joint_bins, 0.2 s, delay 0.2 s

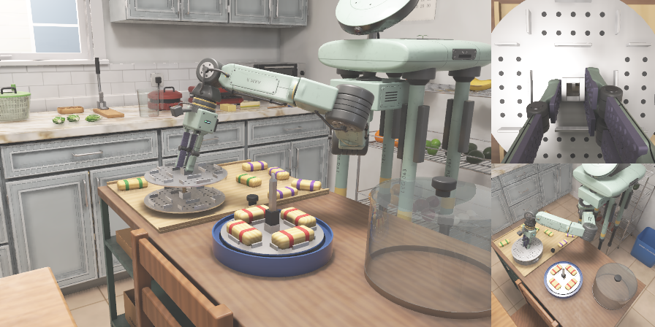R joints -48 111 74 104 82 89 -59, 755 -66 120, 33 0 -94, 0 -100 0, 24. Torso joints 586. Base. Camera 1238 951 417, -53 -81 -26, -84 55 0

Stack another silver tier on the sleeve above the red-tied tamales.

110 124 116 126 126 136 146 29 129 128 128 128
